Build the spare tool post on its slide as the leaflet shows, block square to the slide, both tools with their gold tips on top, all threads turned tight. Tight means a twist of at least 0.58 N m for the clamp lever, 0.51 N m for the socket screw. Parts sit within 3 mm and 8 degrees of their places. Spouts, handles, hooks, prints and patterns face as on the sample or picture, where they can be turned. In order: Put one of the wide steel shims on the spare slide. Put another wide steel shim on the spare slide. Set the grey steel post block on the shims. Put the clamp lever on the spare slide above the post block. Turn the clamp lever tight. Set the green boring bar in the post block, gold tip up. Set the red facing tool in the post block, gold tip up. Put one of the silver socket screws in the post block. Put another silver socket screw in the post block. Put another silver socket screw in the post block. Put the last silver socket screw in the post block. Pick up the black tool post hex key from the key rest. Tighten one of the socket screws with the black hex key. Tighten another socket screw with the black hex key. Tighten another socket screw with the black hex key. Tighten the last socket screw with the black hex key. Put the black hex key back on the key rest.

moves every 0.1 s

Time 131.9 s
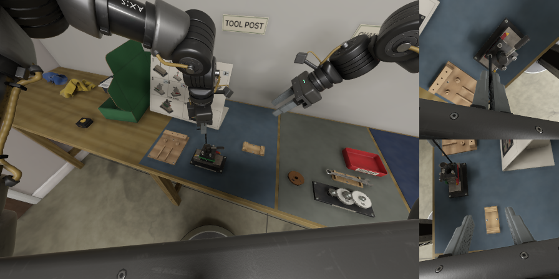C552 R560584350444582514524500597050e642543300 L497599337500600500526500403004e445503312 E496551

L502500496499438500500e496510507
L503500496499438500500e498509506
L503500497500439500500
L504500497500439500500
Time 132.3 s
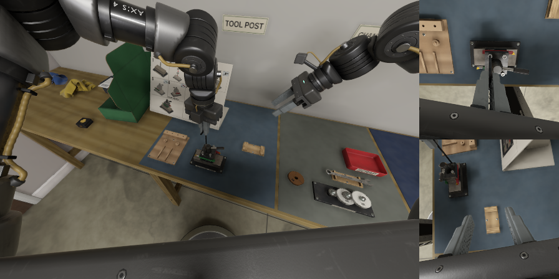C552 R560584350444582514524500597050e642543300 L499599336500600500591500459004e443508315 E496551

L504500499500438500500
L504500500500438501500
L504500501500438501500e505503501
L504500501500439500500e504499499
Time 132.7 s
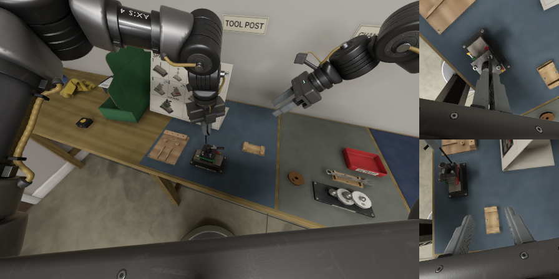C552 R560584350444582514524500597050e642543299 L500599336500600500589500546004e444512317 E496551

L504499502500439500500e504498499
L503499502500438500500e503502501
L502500504500437500500e503499499
L501501505500438500500e502501500
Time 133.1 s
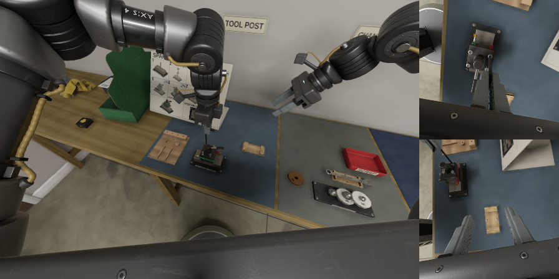C552 R560584350444582514524500597050e642543300 L502599337500600500520500598004e445512317 E496551

L500500505500439500500e501499499
L499499504500439500500e499502501
L498499503500438500500
L497500503500442500500
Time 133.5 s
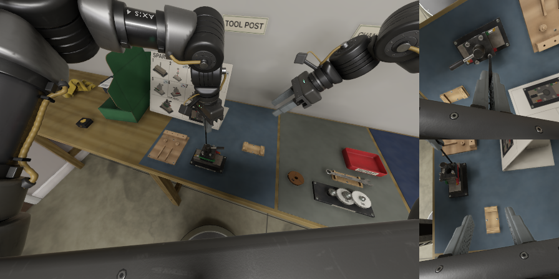C552 R560584351444582514524500597050e642543300 L501599339500600500437500578004e445513318 E496551

L498504502500462500500
L499506501
L500505500500504500500
L501503499500515500500
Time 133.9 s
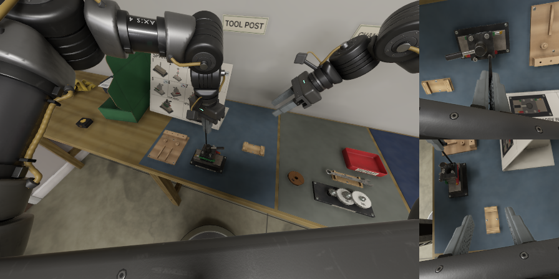C552 R560584350444582514524500597050e642543300 L501601339500600500425500566004e444517319 E496551

L501501498500533500500
L502500496500550500500
L501500496500559500500e503487494
L501500495500560500500e503486493
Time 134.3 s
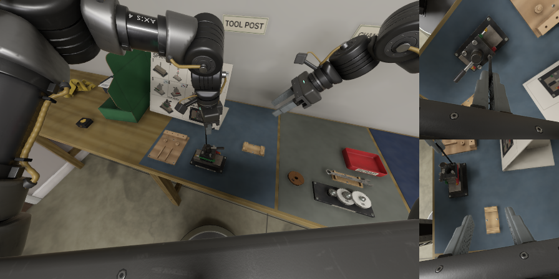C552 R560584350444582514524500597050e642543300 L502601338500600500487500599004e445514318 E496551

L500500495500560500500e503487493
L499500495500560500500e503487493
L498500496500559500500e502487493
L497500496500560500500e502487493
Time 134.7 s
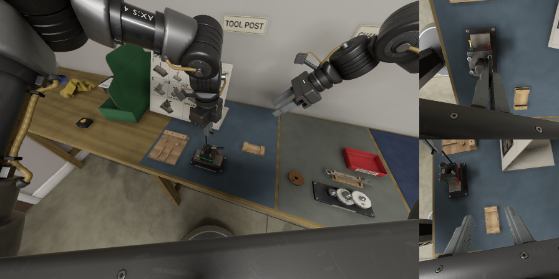C552 R560584350444582514524500597050e642543300 L501601336500600500567499575004e446508315 E496551

L496500497500561500500e502487492
L496500498500560501500
L495500499500559501500
L495500500500560501500
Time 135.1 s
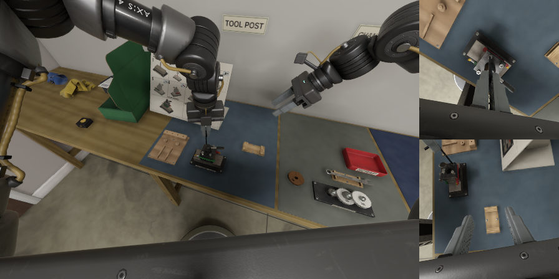C552 R560584350444582514524500597050e642543300 L499601336500600500600500497004e447503312 E496551

L495500501500560500500e505488491
L496500501500556500500e506488491
L497500501500538500500
hold
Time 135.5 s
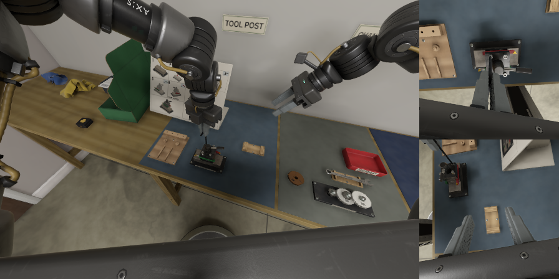C552 R560584350444582514524500597050e642543300 L498601336499600500581500441005e449499309 E496551

hold
L499500499500505499500
hold
L499500500500503499500
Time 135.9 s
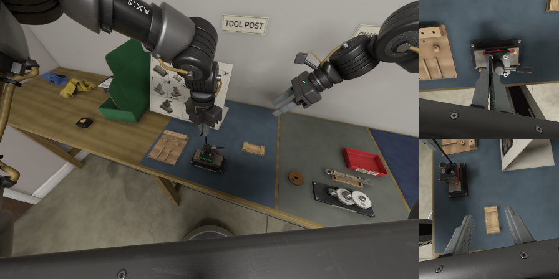C552 R560584350444582514524500597050e642543300 L498601336499600500580501441005e449499309 E496551

L500500499500495499500
L500500499500487499500
L500500499500489499500
hold
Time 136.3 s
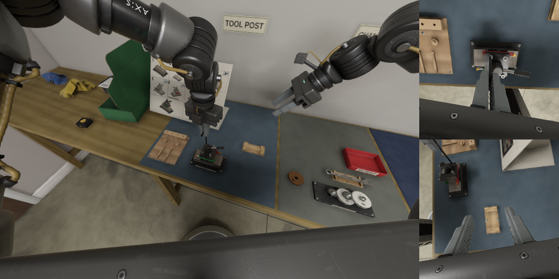C552 R560584350444582514524500597050e642543300 L498601336500600500588500452004e448500309 E496551

hold
hold
L500489500
L500480500499497500500
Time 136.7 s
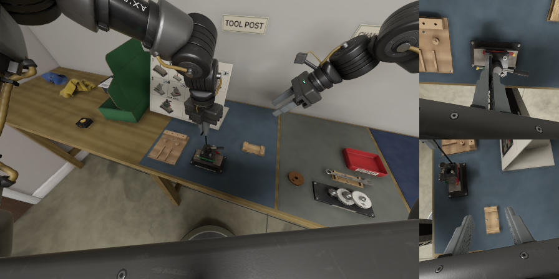C552 R560584350444582513524500597050e642543299 L498598336500600500588500452004e448499309 E496551

L500478499500485500500
L501482499500470500500
L502485500500456500500e497498499
L505486500500447500500e499501501
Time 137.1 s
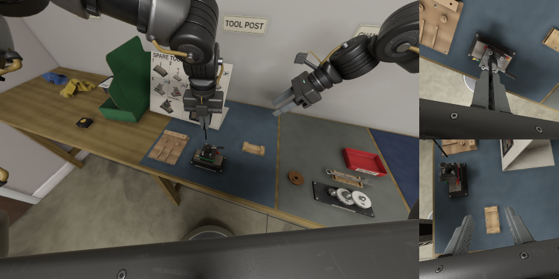C552 R560584350444582514524500597050e642543300 L499591336500600500600500499004e446497308 E496551

L508490500500443500500e502505504
L511496499500442500500e505510507
L512503500500442500500e506514509
L511507500499442500500e506517510
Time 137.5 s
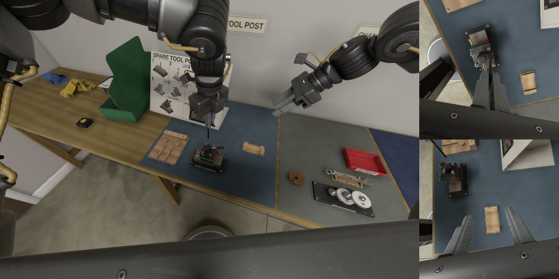C552 R560584350444582514524500597050e642543300 L503590336500600500568500573004e448500310 E496551

L509509500499442500500e505518511
L508510499500444500500e505518511
L508510499500450500500e505517509
L507510499500456500500e504516508
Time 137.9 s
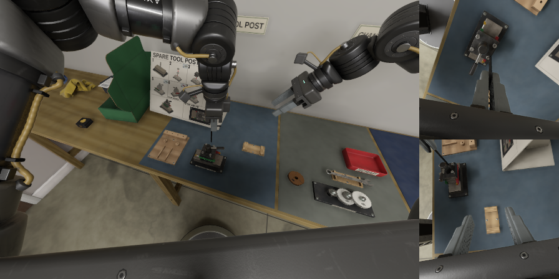C552 R560584350444582514524500597050e642542300 L507594335500600500498500600004e450507314 E496551

L505509500500465500500e504511505
L504509500500472500500e504503501
L502507500500481500500e504500500
L501504499500488500500e501501501
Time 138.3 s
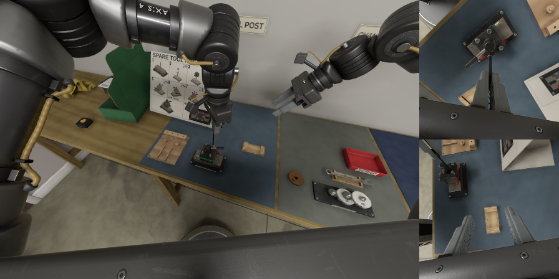C552 R560584350444582514524500597050e642543300 L509597336500600500462500593004e452510315 E496551

Le500502501
L500501500
hold
hold
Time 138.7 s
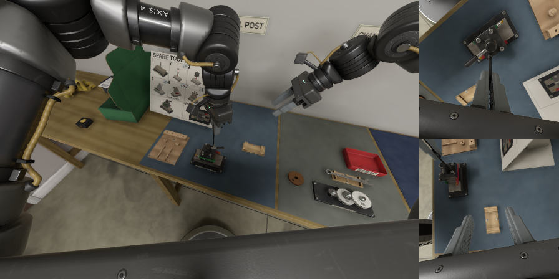C552 R560584350444582514524500597050e642543300 L509598335500600500460500592004e452511316 E496551

L500502500500500499500
L501504501
L501505502
L501503501500503500500
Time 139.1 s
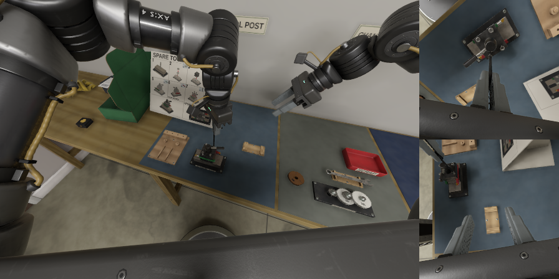C552 R560584350444582514524500597050e642543300 L509599336501600500460500592004e452512316 E496551

L501502499500521500500
L500501497501541500500
L500501496501551499500e503488493
L499500497501553500500e503486492
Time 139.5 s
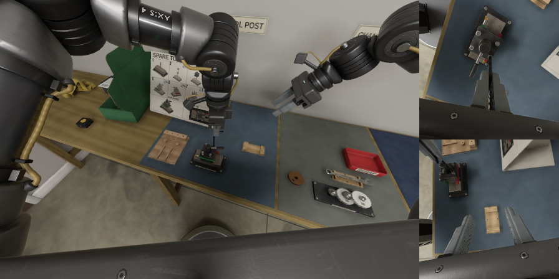C552 R560584350444582514524500597050e642543300 L509600335501600499516500599004e452509315 E496551

L499500497500553500500
L499500497500552500500
L498501498501546500500e504489492
L498502498501537500500
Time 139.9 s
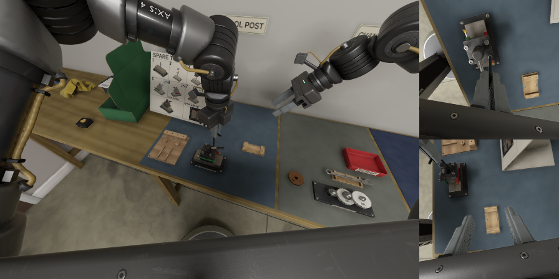C552 R560584350444582514524500597050e642543300 L508600334500600499576500565004e454505312 E496551

L499501499501522500500
hold
hold
hold
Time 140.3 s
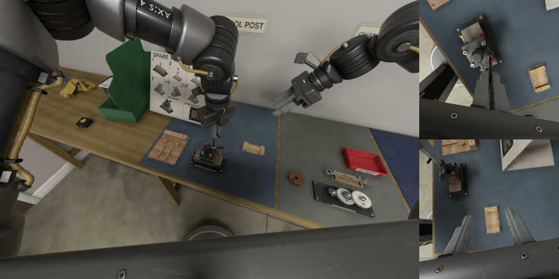C552 R560584350444582514524500597050e642543300 L508600333500600499584500554004e455503311 E496551

L498500500500524499500
L497500500500548499500
L496500500500559500500e506487490
L496500501501561500500e509485488
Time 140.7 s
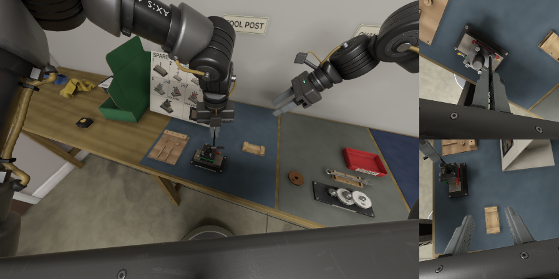C552 R560584350444582514524500597050e642543300 L507600333500600499600500492004e456501309 E496551

L496500501501560500500e505491493
L497500502501560500500e501497498
L497500503501561500500e500500500
L497500504501560500500e499501501
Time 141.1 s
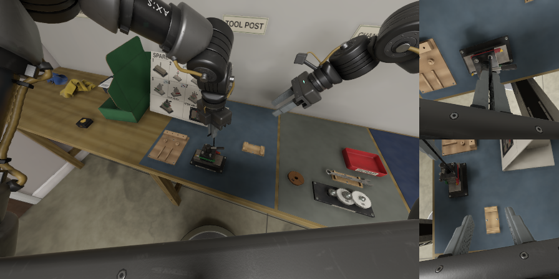C552 R560584350444582514524500597050e642543300 L506600334499600500558500418004e457498307 E496551

L498500504501560500500e499501500
L499500505500560500500e499502501
L500500505500561500500e501501501
L501500505501561500500e501500500
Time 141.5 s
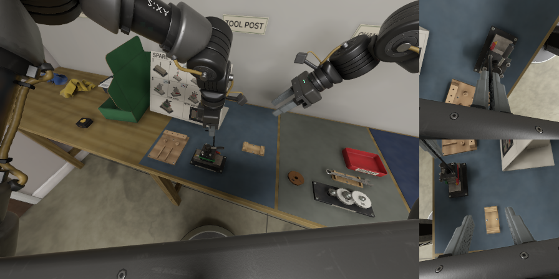C552 R560584350444582514524500597050e642543300 L505600336499600500475500403004e456499307 E496551

L502500504501561499500e500501501
L503500504501561499500e499503502
L503500503501560500500e502501500
L504500502501556500500
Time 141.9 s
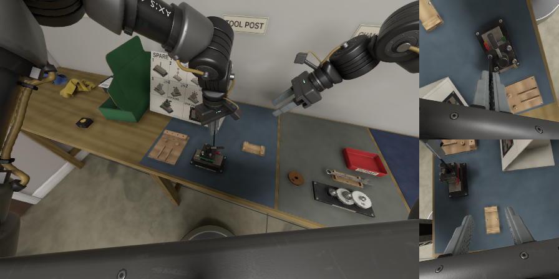C552 R560584350444582514524500597050e642543300 L506600337499600501410500456004e457499308 E496551

L502500501500537500500
L501500501
hold
L500500500501500499500
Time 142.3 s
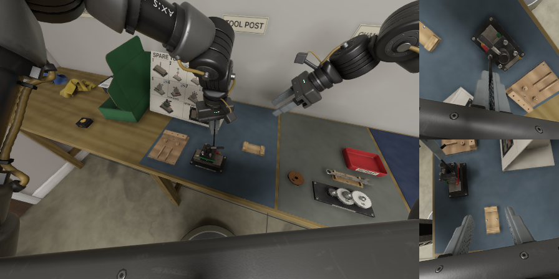C552 R560583350444582514524500597050e642543300 L507600337499600501403500477004e459498306 E496551

hold
hold
L500496501500500500500
L500493501500496500500
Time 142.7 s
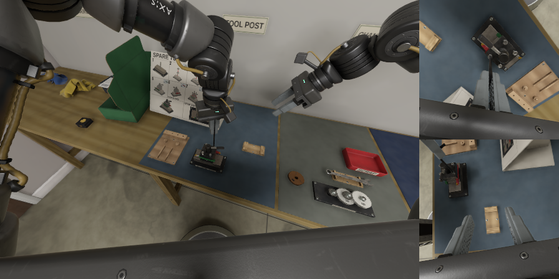C552 R560584350444582514524500597050e642543300 L507599337500600501403500477004e458498306 E496551

L499494500500475500500
L497498498500453500500
L496500498500441500500
L496501497500439500500
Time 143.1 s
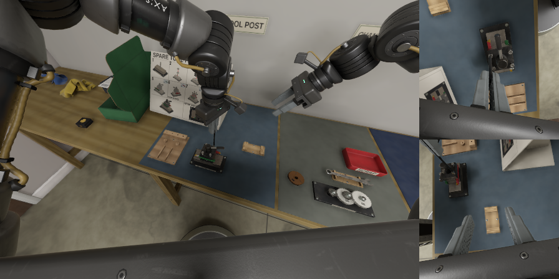C552 R560583350444582514524500597050e642543300 L506598337499600501438500421004e455500309 E496551

L497500496500439500500
L498500496500439500500
L499500495500439500500e495510507
L500500496500438500500e496510507
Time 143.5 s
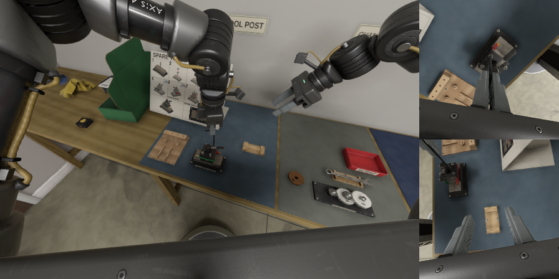C552 R560583350444582514524500597050e642542300 L505598335499600501521501402004e451505312 E496551

L501500496499439500500e497511507
L502500496499438500500
L503500497500438500500
L504500497500439500500
